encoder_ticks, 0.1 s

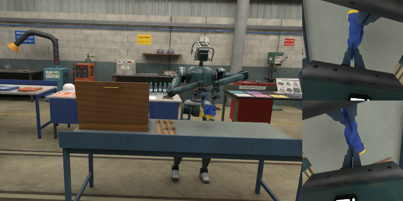R joints 59 24 -61 107 54 -100 -20, 463 -52 208, 24 11 -96, 97 -5 24, 4. L joints 99 25 -107 104 81 -64 -13, 474 36 213, 25 -15 -96, -96 6 -26, 11. Torso joints 485. Base. Camera 2485 -574 663, -98 2 -20, 1 100 3
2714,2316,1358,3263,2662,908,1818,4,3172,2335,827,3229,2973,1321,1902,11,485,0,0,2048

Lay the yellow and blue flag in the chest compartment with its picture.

2714,2317,1358,3264,2662,908,1818,5,3172,2335,827,3229,2972,1320,1903,8,485,0,-35,2048
